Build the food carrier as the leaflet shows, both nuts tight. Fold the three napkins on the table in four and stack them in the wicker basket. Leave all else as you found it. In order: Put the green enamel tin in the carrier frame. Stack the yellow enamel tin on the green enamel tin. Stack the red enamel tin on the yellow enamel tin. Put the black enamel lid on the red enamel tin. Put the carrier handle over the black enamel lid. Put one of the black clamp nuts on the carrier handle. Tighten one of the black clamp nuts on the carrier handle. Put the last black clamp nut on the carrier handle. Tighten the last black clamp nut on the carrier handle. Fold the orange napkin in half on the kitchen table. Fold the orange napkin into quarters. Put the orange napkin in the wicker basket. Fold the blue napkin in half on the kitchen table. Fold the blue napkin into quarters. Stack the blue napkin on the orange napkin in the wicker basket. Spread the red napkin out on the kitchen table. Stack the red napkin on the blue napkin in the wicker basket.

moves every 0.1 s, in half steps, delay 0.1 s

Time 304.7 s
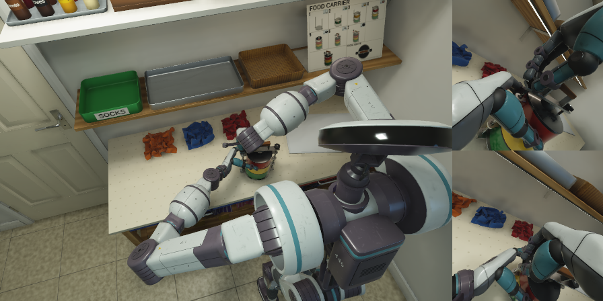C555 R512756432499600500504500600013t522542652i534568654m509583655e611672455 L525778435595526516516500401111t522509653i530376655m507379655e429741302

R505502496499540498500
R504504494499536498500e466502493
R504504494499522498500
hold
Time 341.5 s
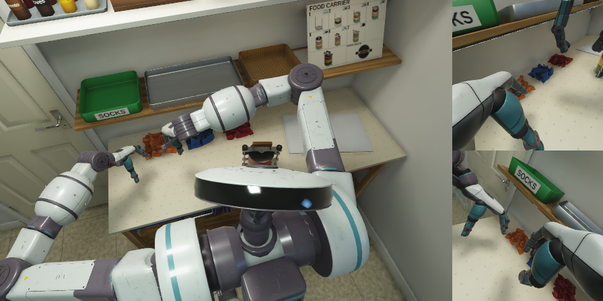C555 R438734420500600501439500579048t521524653i534593655m509591655e565658429 L392761413534594496490500401119t522513652i530375655m506369654e348700278

Rt501472499i496526498m497528501
Rt501478497i497517497m497523499
Ri499510497m498516497
Rt500494498
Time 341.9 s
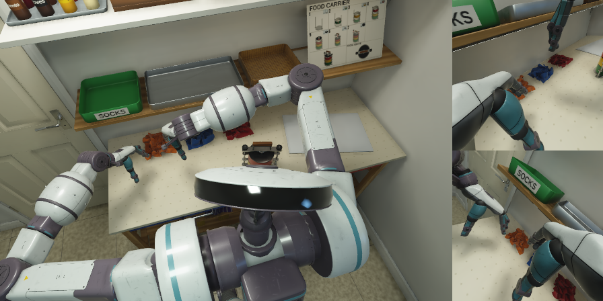C555 R438734420500600501439500579115t522490653i530626655m506624656e565658429 L392761413534594496490500401119t522514652i530375655m506369654e348700278

Ri500503499
hold
Rm500501500
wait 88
R499518503t500508502i500498501m500498500 L498510505501498502500t500493501i500499499m500502500
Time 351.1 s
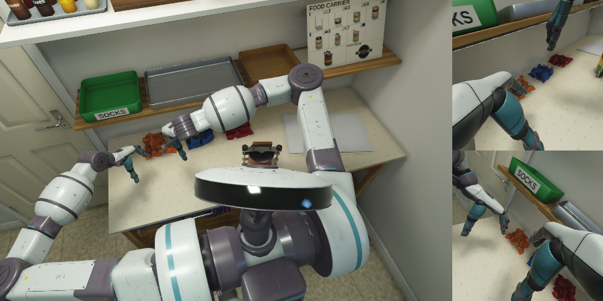C555 R438734420500600501439500579119t522486652i530630654m506630655e565658429 L392761413534594496490500401119t522514652i530375655m506369654e348700278

R496538506500498500500t500511502i500495501m500494500 L498522511499496504500t500490501i500502499m500506500
R493562511t500514501i500491501m500491500 L496536518499494509500t500487501i500505499m500509500
R490572519500496500500t499512500i500490500m500489500e489542504 L492542526500492511500t500488500i500507499m500511500
R488582521t499510500i500490500m500489500e489544504 L490546531502492510500t500489500i500508499m500511500
